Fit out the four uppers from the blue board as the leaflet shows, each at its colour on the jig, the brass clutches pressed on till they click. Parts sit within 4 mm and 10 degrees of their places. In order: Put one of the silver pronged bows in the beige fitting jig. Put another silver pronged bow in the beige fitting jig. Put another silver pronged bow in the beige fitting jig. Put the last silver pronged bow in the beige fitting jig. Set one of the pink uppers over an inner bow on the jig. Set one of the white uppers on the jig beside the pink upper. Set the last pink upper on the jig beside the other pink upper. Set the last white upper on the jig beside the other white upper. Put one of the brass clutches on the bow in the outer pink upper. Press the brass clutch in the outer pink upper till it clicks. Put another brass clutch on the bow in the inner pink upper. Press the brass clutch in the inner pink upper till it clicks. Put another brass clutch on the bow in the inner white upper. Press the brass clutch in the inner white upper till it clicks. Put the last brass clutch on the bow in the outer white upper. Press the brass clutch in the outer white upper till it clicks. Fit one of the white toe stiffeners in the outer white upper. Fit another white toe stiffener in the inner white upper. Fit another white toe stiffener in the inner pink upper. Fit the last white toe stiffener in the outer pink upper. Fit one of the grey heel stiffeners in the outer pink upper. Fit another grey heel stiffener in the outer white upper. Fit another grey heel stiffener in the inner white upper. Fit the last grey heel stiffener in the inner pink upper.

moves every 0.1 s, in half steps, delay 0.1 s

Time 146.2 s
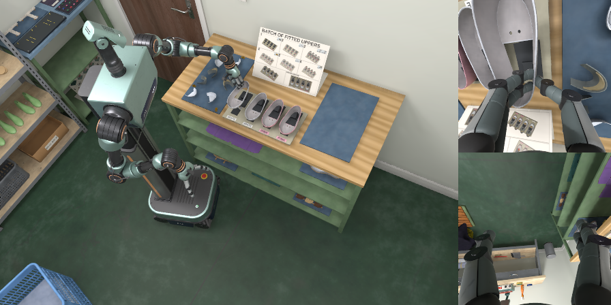C560 R407892432536593492545490589126t500425646i512574647m488574647e313869442 L457907587516598486428521566000t500506645i512493647m488493646e373851620

L497520501
hold
hold
L498498499
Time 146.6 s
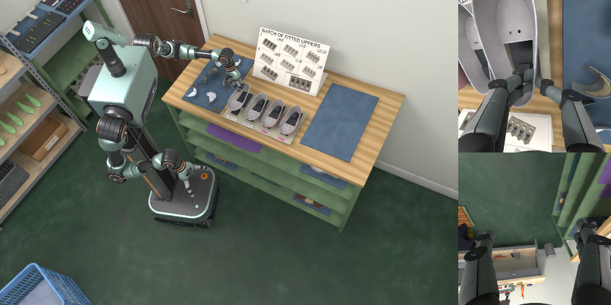C560 R407892432536593492545490589126t500425646i512574647m488574647e313869442 L457911587516598486428521566000t500506645i512493647m488493646e372854618

hold
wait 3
Lt500481490m500516491
L498496499
hold
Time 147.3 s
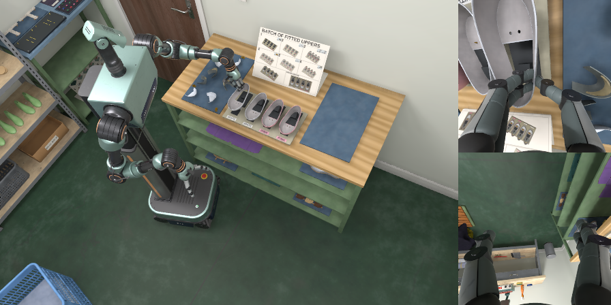C560 R407892432536593492545490589126t500425646i512574647m488574647e313869442 L457911587516598486428521566000t500506645i512493647m488493646e372854618

hold
hold
L498506499498500499500
L500514500497500498500
L497524501494498498500
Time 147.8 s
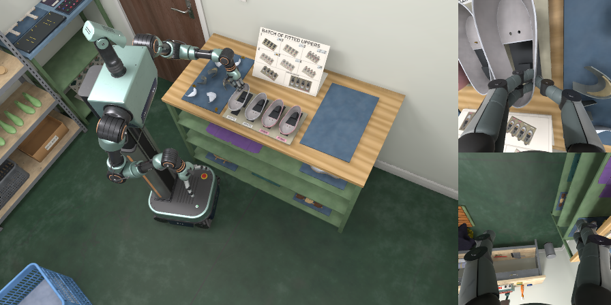C560 R407892432536593492545490589126t500425646i512574647m488574647e313869442 L458912587516598485428522566000t500506645i512493647m488493646e372854618

L497526501
L498524499
L498518499
L498514499
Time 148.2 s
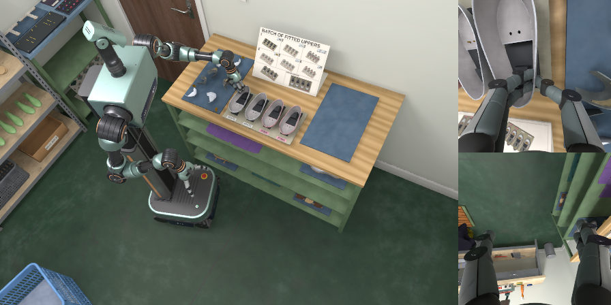C560 R407892432536593492545490589126t500425646i512574647m488574647e313869442 L458917587516597483427524565000t500506645i512493647m488493646e371855616

L498510499
hold
hold
L497498501
hold
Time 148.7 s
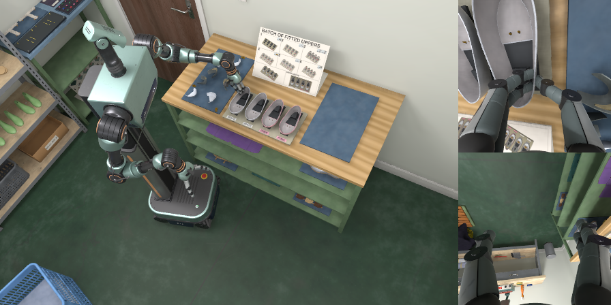C560 R407892432536593492545490589126t500425646i512574647m488574647e313869442 L458919587517597483427524565000t500506645i512493647m488493646e371857615

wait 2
Lt500490495i500509496m500508496
Lt500499500i500501500m500501500
Lt500502500i500499500m500499500
Lt500503500i500497500m500498500
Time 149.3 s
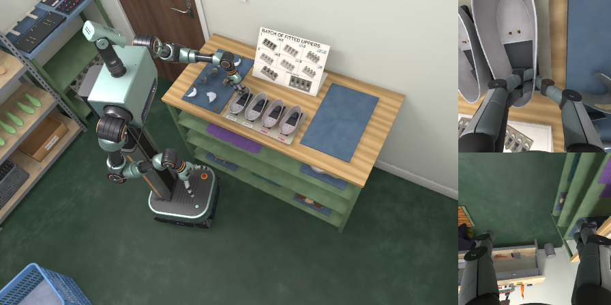C560 R407892432536593492545490589126t500425646i512574647m488574647e313869442 L458919587517597483427524565000t500508646i512492647m488492646e371857615

Lt500503499i500496499m500496499
Lt500507500i500493500m500493500
hold
Li500496500m500497501
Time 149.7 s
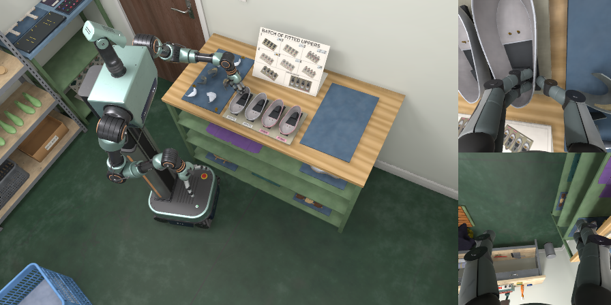C560 R407892432536593492545490589126t500425646i512574647m488574647e313869442 L458919587517597483427524565008t500513645i512487647m488487646e371857615

hold
hold
L498494499
L496486499
L493478503
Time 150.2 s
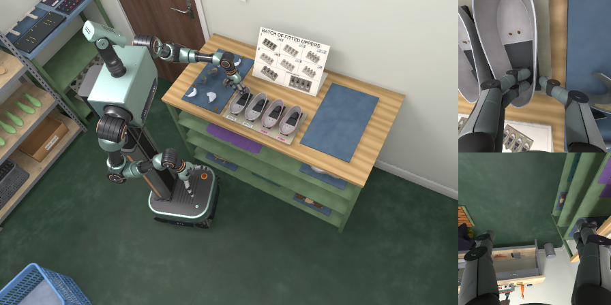C560 R407892432536593492545490589126t500425646i512574647m488574647e313869442 L458919587517597483427524565013t500516646i512485646m488485646e371857615

L492474504
L492474504
L493480503
L496486502
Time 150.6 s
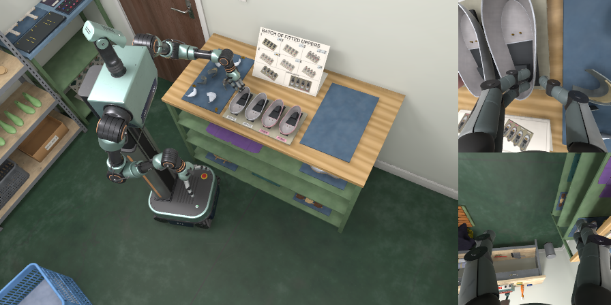C560 R407892432536593492545490589126t500425646i512574647m488574647e313869442 L457914588517597483427524565013t500516646i512485646m488485646e370854619

hold
hold
hold
L497490501t500503500i500498500m500497500
L496482507500498500500
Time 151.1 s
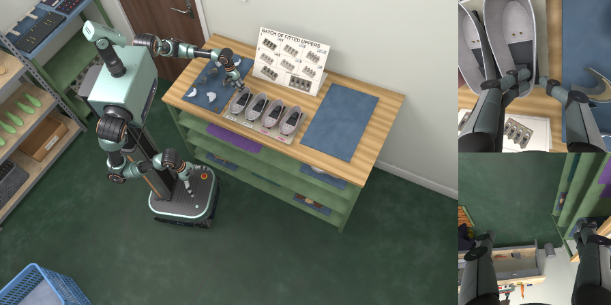C560 R407892432536593492545490589126t500425646i512574647m488574647e313869442 L457913588517597483427524565013t500516646i512485646m488485646e371852620

L491482528499492502500i500498500
L486490553499486504500
L479496582502478508500
L475500603501472510500
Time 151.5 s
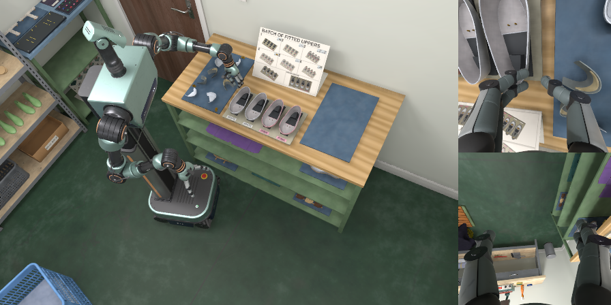C560 R407892432536593492545490589126t500425646i512574647m488574647e313869442 L455910596516598484422522559019t500519646i512483646m488482646e370846627

L472504616502468511500
L470506619502466511500
L471506620503466509500
L471504620503466509500
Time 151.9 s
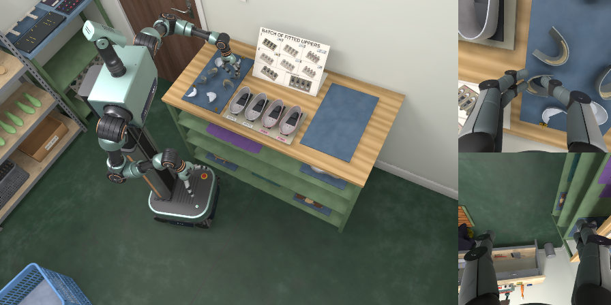C560 R407892432536593492545490589126t500425646i512574647m488574647e313869442 L449912621511599489409514539019t500519646i512483647m488482647e370826640

L470504622505464511500
L470506622505464511500
L470506622506466509500
L471506617507468507500
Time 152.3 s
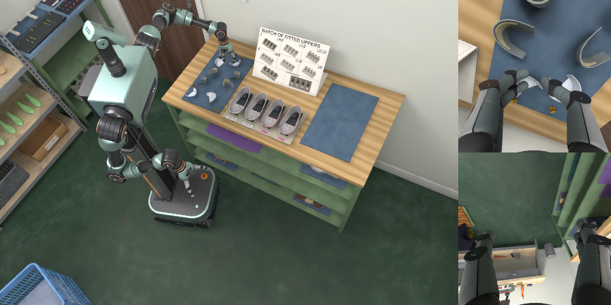C560 R407892432536593492545490589126t500425646i512574647m488574647e313869442 L443914647506600494401507515019t500519646i512483647m488482647e373813644

L472504611506468506500
L475504596506472506500
L479502579506476506500
L483502558505482503500
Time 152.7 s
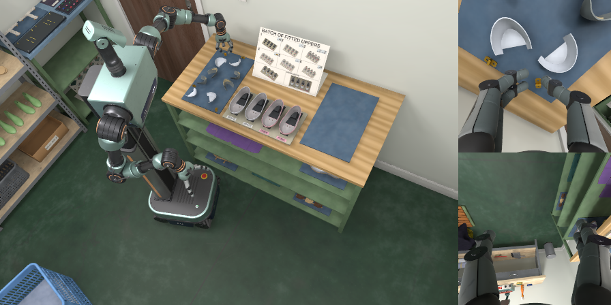C560 R407892432536593492545490589126t500425646i512574647m488574647e313869442 L438915670502600498400502493019t500519646i512483647m488482647e373818642

L489500538503488502500
L492500523503494502500
L496498509
L496498502
